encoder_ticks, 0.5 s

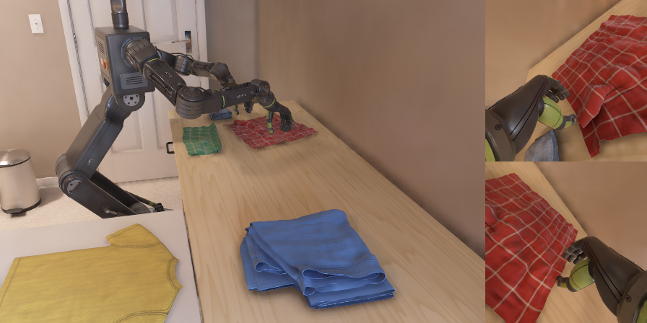R joints 24 66 -26 93 67 -53 2, 510 -425 840, 3 1 -100, 98 19 3, 42, tips 15 18 125, 21 75 125, 4 75 126, -13 76 122, -28 78 109. L joints 65 -6 -81 78 26 -87 77, 499 -141 841, 2 1 -100, -100 5 -2, 42, tips 15 -18 124, 21 -75 125, 4 -76 125, -13 -76 122, -28 -78 109. Torso joints 393. Base. Camera -339 -1798 1423, 41 82 -41, 89 -45 -2
2325,2799,1754,3103,2811,1448,2075,42,15,18,125,21,75,125,4,75,126,-13,76,122,-28,78,109,2785,1979,1122,2931,2341,1061,2921,42,15,-18,124,21,-75,125,4,-76,125,-13,-76,122,-28,-78,109,393,0,0,2048

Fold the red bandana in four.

2430,2679,1705,3008,2660,1389,2179,42,15,18,124,21,75,126,4,75,125,-13,76,122,-28,78,109,2833,1896,1067,2740,2397,1080,3029,42,15,-18,124,21,-75,125,4,-76,125,-13,-75,122,-28,-77,109,393,0,0,2048
